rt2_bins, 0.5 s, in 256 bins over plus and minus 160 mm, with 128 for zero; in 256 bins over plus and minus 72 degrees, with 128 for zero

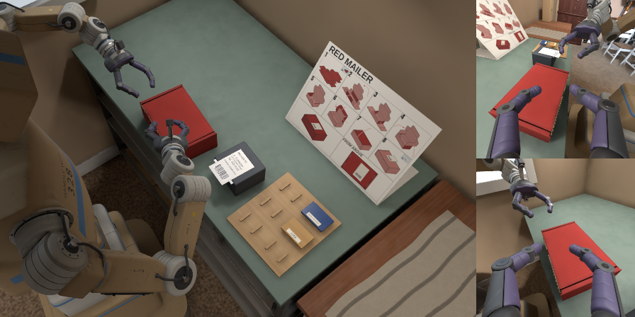R 394 82 937, 23 90 -37, 94 -31 -16, 45, tips 0 -31 146, 0 30 147. L 392 241 936, 25 -89 -38, -93 -32 16, 46, tips 0 31 146, 0 -31 147. Base. Camera 186 -701 1985, 27 46 -84, 87 -50 0

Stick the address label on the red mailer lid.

0 131 92 105 114 94 128 205 128 135 126 128 117 125 174 109 124 151 126 110 184 128 124 128 128 133 127 128 128 128
